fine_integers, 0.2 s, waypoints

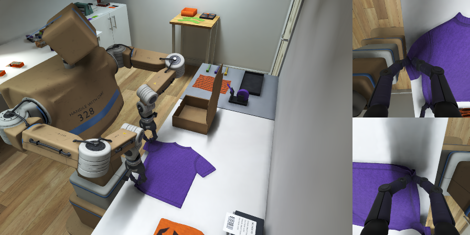R 310 -75 36, 0 0 -100, -100 0 0, 0, tips 0 -7 146, 0 9 147. L 242 160 57, 0 0 -100, 100 0 0, 0, tips 0 8 146, 0 -9 147. Base. Camera 721 -575 947, -31 70 -64, 91 40 0
30991,-7512,3556,22251,-22153,-7,0,0,-743,14595,0,891,14696,24246,16010,5661,-22180,-22211,42,0,0,768,14619,0,-863,14667,0,0,0

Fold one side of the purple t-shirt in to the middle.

31000,-7507,3592,22250,-22150,-2,0,0,1690,13208,0,-2523,12503,24602,16005,6077,-22182,-22211,46,0,0,-1718,13165,0,2480,12507,6,-1,0
